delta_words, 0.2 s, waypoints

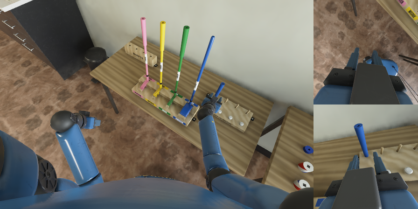R 356 775 523, 52 41 75, 82 0 -57, 45. L -308 684 317, 5 91 41, 99 0 -11, 40. Base. Camera 872, 0 85 52, 100 0 0

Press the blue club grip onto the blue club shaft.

R right 19 down 26 away 34 cw 1 L right 0 B500500500
